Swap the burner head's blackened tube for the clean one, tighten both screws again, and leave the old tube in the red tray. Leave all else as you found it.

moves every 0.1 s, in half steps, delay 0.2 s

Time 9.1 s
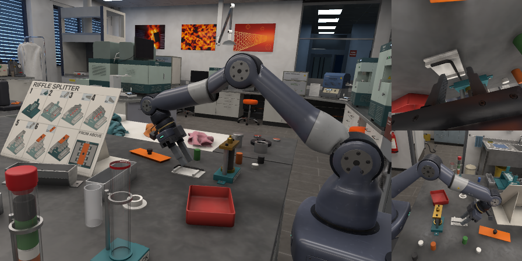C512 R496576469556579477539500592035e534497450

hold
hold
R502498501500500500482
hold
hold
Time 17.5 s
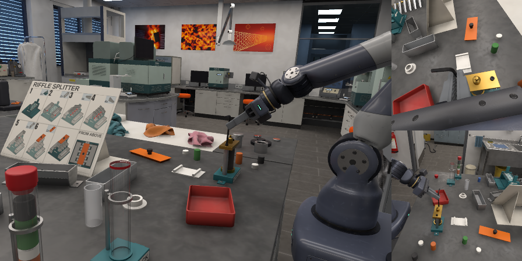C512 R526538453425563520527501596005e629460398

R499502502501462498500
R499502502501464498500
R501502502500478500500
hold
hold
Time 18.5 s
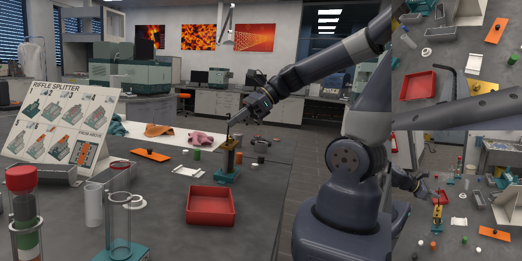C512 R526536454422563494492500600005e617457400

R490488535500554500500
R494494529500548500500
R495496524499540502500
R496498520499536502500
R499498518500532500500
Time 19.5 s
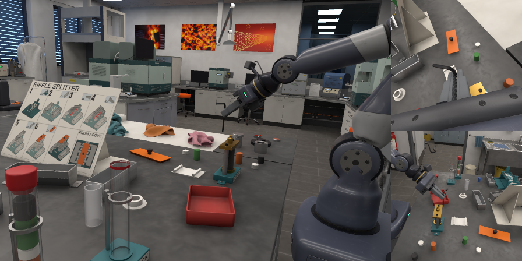C512 R523531464436564544557500583005e629459403

R517498519499554502500
R524498517501560502500
R527498514502562501500
R528504510500558500500
R527512508500552500500
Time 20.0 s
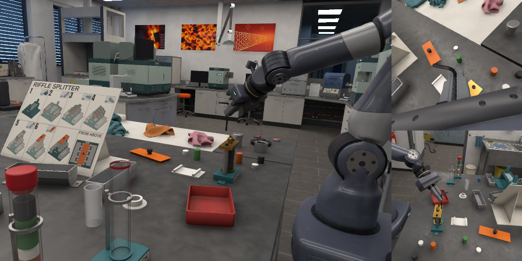C512 R528531469464563569589500546005e621456413

R521520506500538500500
R512526503500520500500
R506520502
hold
hold
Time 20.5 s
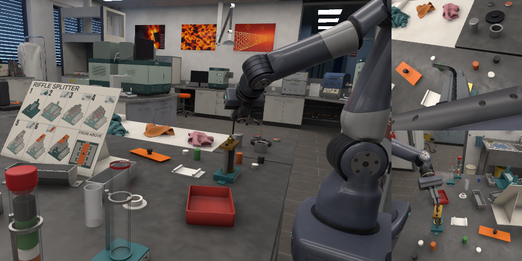C512 R532535470489563577599500514005e611455415

R500506500
R500512500500502500500
R500512500
R500510500
R502508501
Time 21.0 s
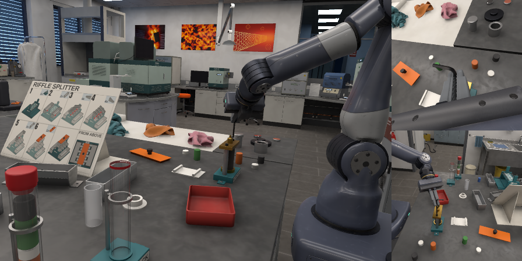C512 R533537470490563577599500512005e609455416

R502508501
hold
R500504500498500499500
hold
hold
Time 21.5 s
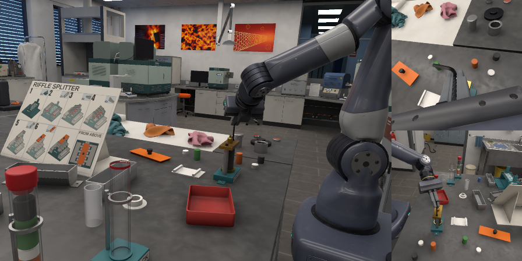C512 R533539470490563577599500512005e608455416

R502504501498484501500
R500504500498468501500
R502504501498462499500
R500504500499462498500
R500502500498462499500
R500502500498462499500
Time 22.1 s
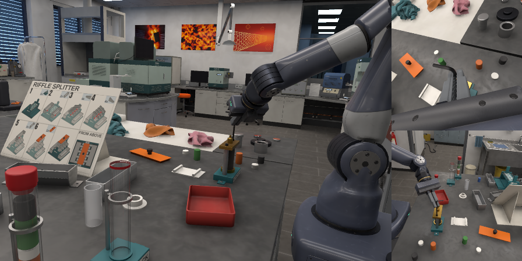C512 R533539470473563573594501534005e619456413

R502504499499462498500
R502504499499462498500
R502504499499464498500
R501504498499470498500
R501504498499476498500
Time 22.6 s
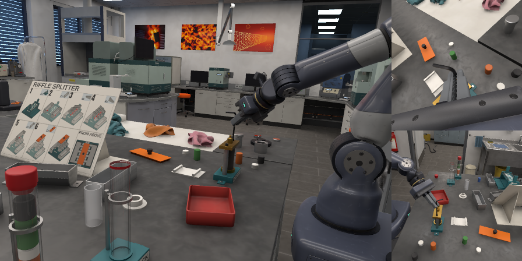C512 R533539470449563559576501565005e629459404

R502504499500480500500
R502504499500484500500
R502502501499488498500
R502504501499488498500
R502504501499486498500
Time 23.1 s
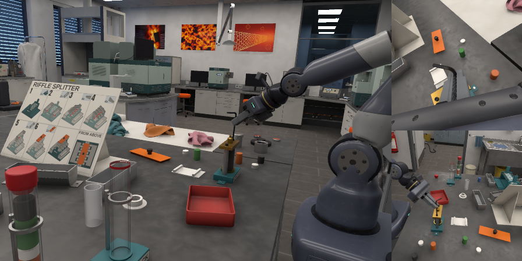C512 R533539470439562549563501578005e628460399

R502504501499486498500
R502504501499484498500
R502504501499478498500
R502502501501474498500
R500502500501482498500
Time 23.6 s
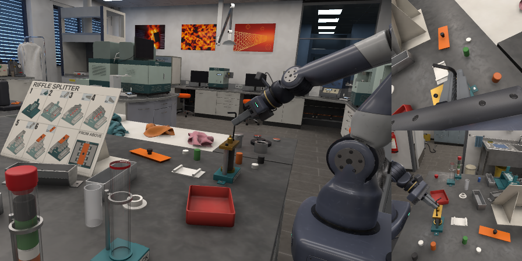C512 R533538470433563539551501586005e624459396

hold
hold
R501486502
R498472501498500499500
R486468504496500493500
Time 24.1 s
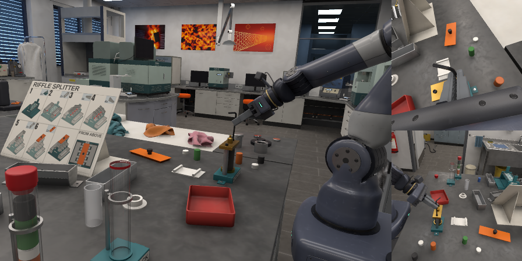C512 R533538470429563532542500591005e622459396

R473480507492500485500
R455498512488500476500
R441516517484498468500
R428536521480498459500
R419546523478500452500
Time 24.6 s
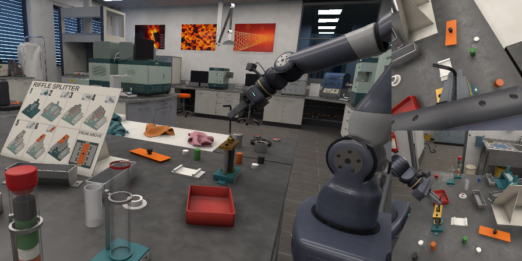C512 R527533471437572528542501591005e620457401

R420552519477500450500
R430552511477498448500
R443550505477498448500
R453550497475500447500
R466548488475500447500
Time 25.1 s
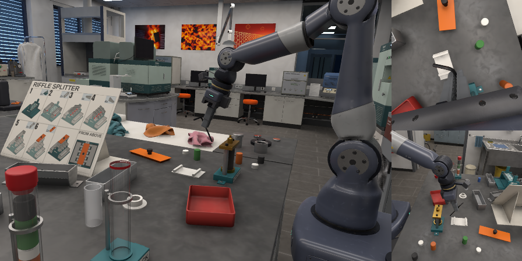C512 R507546475475596511541500591005e588457427

R476546483475498447500
R485548481475498447500
R489550480477498450500
R495550482480500455500
R497548487484500462500
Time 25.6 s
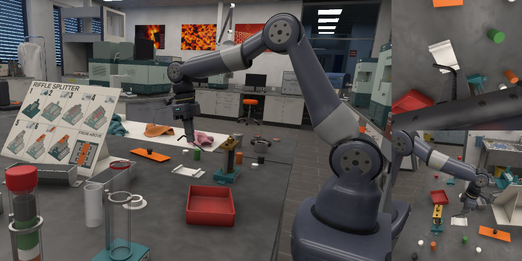C512 R498559472525596489540500592005e554474442

R502538492488500476500
R505528497494500486500
R504514499
R502504499499500498500
hold
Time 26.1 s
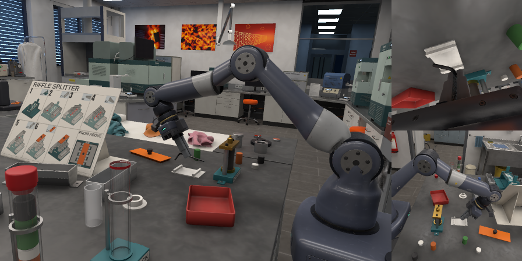C512 R497571469552582477540500592005e538492449

R502498501
hold
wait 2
R504496499
hold
hold
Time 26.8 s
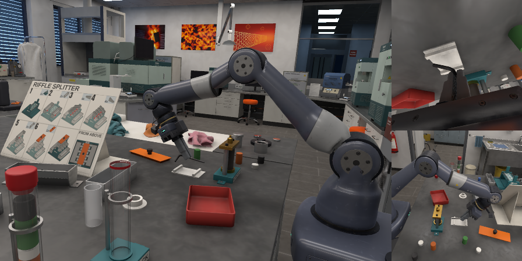C512 R497571469553581477540500592005e537493449

hold
R502514499499500498500
R502526499499500496500
R502528499498500493500
R504522499
R504520499499500498500
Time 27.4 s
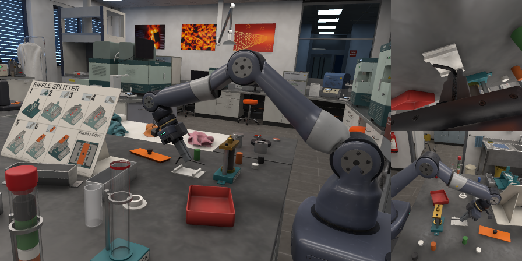C512 R497574469555580476540500592005e536495449

R504518499499500496516
R502514499
hold
hold
hold
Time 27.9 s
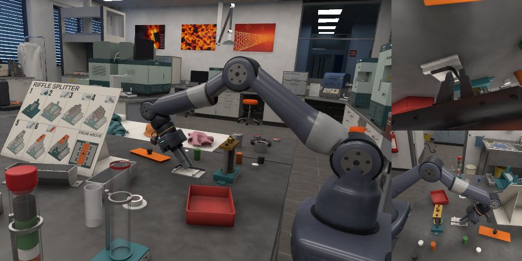C512 R497579469558578475540500592018e534499450

hold
R502484501502500507500
R499468502504500514500
R498444501509500521500
R495426503511500526500
R495406503515500535500
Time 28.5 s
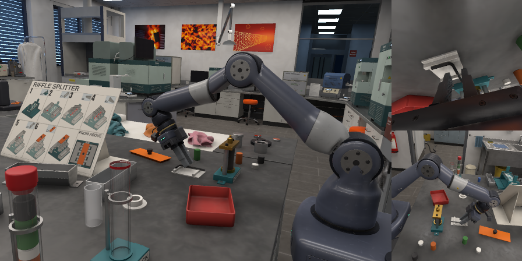C512 R497576469554581477540500592021e536495449

R493396504518500540500
R495398503518502538500
R497408503517506534500
R502424499515522529500
R510440493512540524495
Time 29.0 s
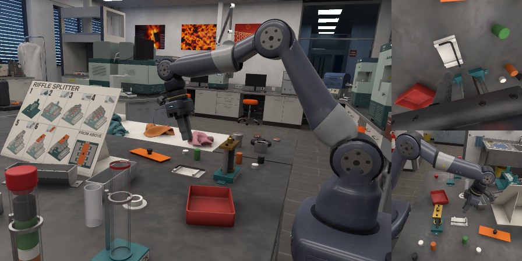C512 R495550470522597490541500591021e558470439

R520456489512556518500
R524470488511568512500
R527482487509574507500
R527490485505574505500
R530496483503576503500
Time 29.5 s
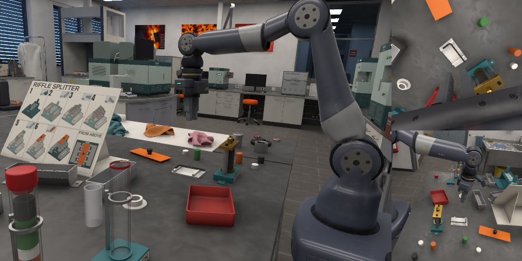C512 R498537468503600497574500568016e571462433

R532500484504576501500
R531502486502576501500
R531504486500576500500
R530508483500576500500
R530508483500574500500
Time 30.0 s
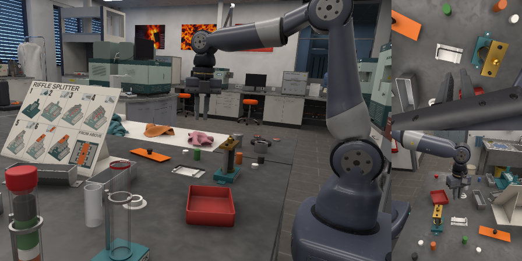C512 R506536464500600500600500504016e580459428

R532508484500576500500
R531510486500576500500
R529510485500576500500
R530510483500576500500
R530510483499576502500
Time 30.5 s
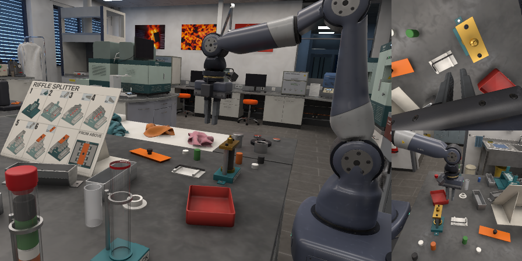C512 R514539460500600500579500438016e587457424

R530512483499576502500
R529512485500574500500
R529514485500572500500
R527516487500564500500
R522516490500552500500
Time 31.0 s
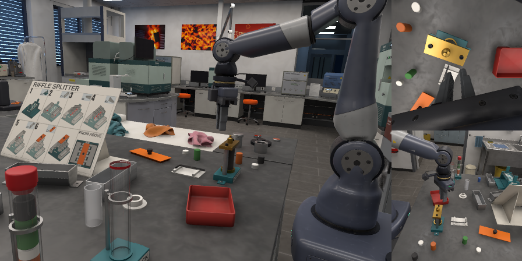C512 R522542455500600500513500401016e595455421

R512518493500532500500
R507518496500516500500
R502512499500508500500
hold
hold
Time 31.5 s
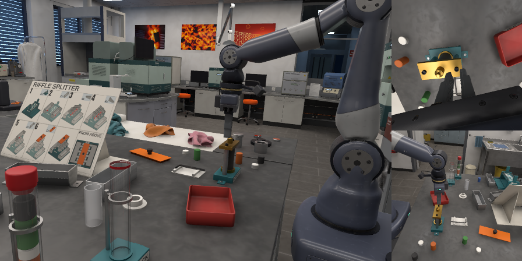C512 R526547453500600500479500402016e597455420

hold
hold
hold
R499500502
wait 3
R502510501
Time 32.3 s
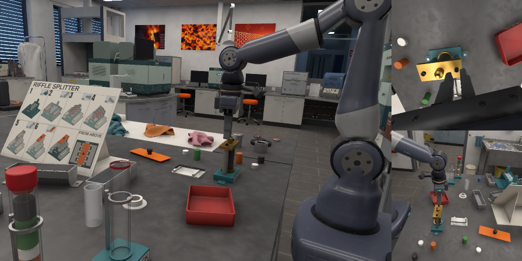C512 R526547453500600500478500402016e596455420

R502520501498498499500
R502524501
R502522501
R502516501
R500508500500500500484
hold
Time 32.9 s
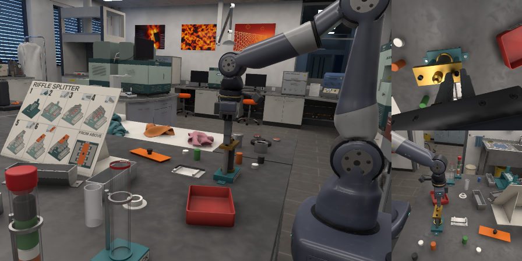C512 R526552453500600500479500402016e594455421

R502500501
hold
R502500501500492500500
R502500501500452500500
R502500501500406500500
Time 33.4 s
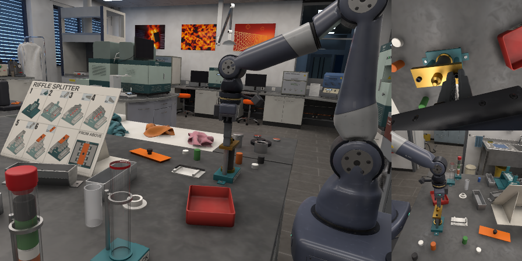C512 R526553453500600500479500402009e594455421

R502500501500384500500
R502500501500380500500
R502500501500380500500
R502500501500380500500
R502500501500378500500
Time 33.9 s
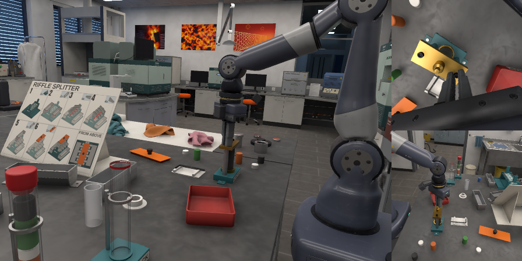C512 R526553453500600500556500417009e594455421

R502500501500378500500
R502500501500380500500
R502500501500382500500
R500500500500380500500
R500500500500378500500
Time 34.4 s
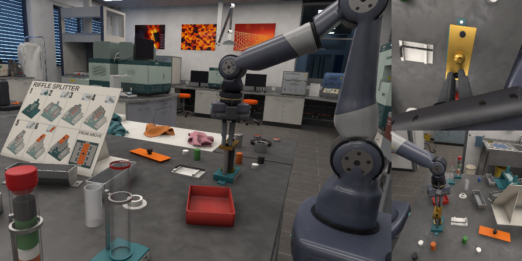C512 R526553453500600500599500514009e594455421

R500500500500378500500
R500500500500380500500
R500500500500380500500
R500500500500380500500
R500500500500378500500
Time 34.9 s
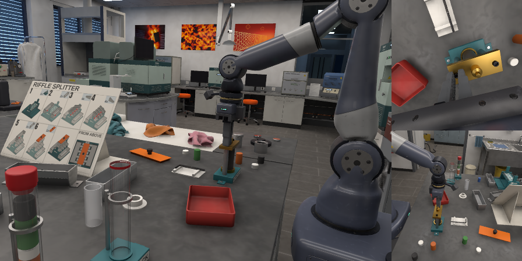C512 R526553453500600500520501598009e594455421

R500500500500378500500
R500500500500380500500
R500500500500380500500
R500500500500380500500
R500500500500380500500
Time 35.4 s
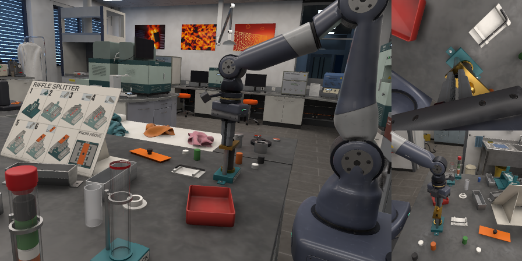C512 R526553453500600500420500560009e594455421

R500500500500380500500
R500500500500380500500
R500500500500380500500
R500500500500396500510
R502500501499478502500
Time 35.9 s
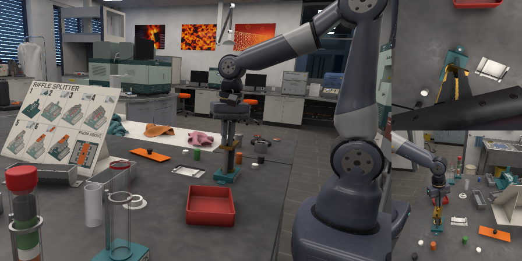C512 R526553453500600500411500455009e594455421

R502500501499568502505
R502500501500612500500
R500500500500620500500
R500498500500620500500
R502498501500622500500
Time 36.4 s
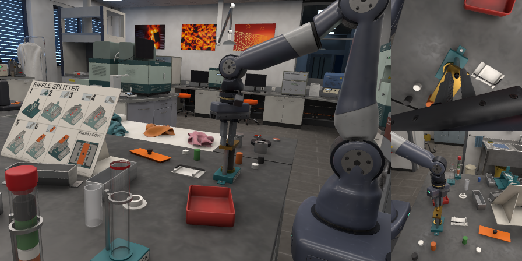C512 R526553453500600500402500478016e594455421

R502500501500622500500
R502500501500620500500
R500500500500620500500
R500500500500620500500
R500500500500620500500
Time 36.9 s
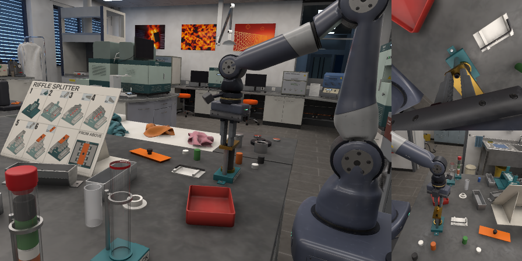C512 R526553453500600500430500572016e594455421

R502498501499620502500
R501498502499620502500
R502500501500620500500
R500500500500620500500
R500500500500620500500
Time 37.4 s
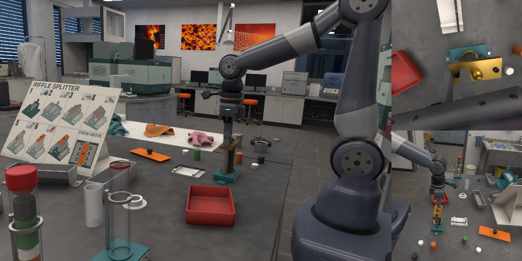C512 R526553453500600500534500594016e594455421

R502500501500622500500
R502500501500620500500
R502498501499620502500
R500498500499620502500
R500500500500620500500
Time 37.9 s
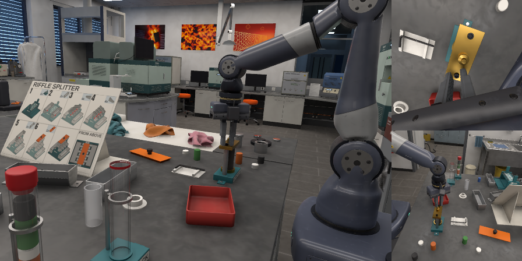C512 R526553453500600500600500499016e594455421

R500500500500604500484
R502500501500522500500
R502500501500432500500
R502500501500388500500
R502500501500380500500
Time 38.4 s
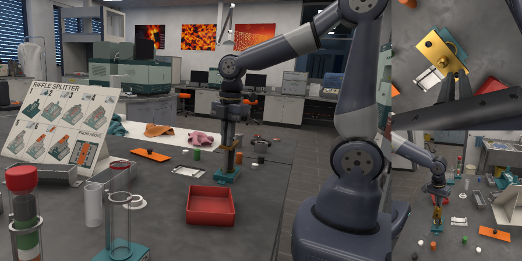C512 R526553453500600500581500441009e594455421

R501500502500378500500
R501500502500380500500
R501500502500380500500
R499500502500380500500
R499500502500380500500
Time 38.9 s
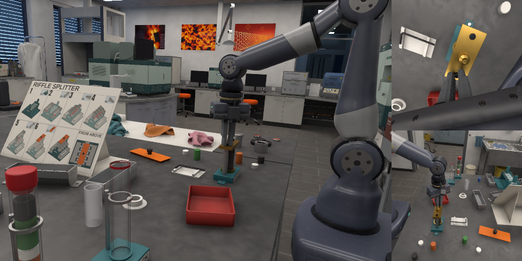C512 R526553453500600500589500546009e594455421

R499500502500382500500
R500500500502380501500
R500500500502378501500
R500500500500378500500
R500500500500380500500
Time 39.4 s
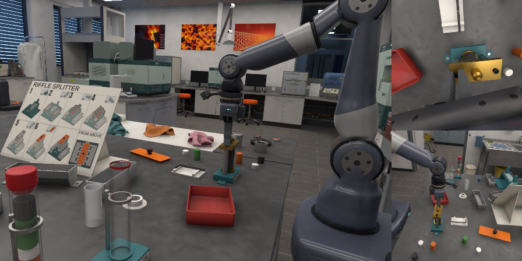C512 R526553453500600500497500600009e594455421

R500500500500380500500
R500500500500380500500
R500500500500378500500
R500500500500378500500
R500500500500380500500
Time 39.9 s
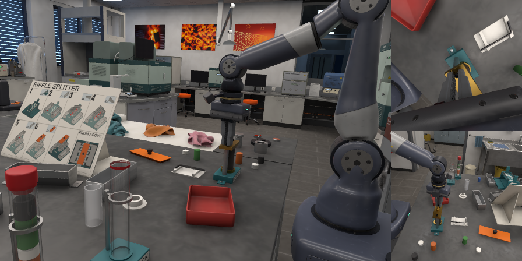C512 R526553453500600500414500551009e594455421

R500500500500380500500
R500500500500380500500
R502500501500388500500
R502500501500430500500
R502500501500472500500
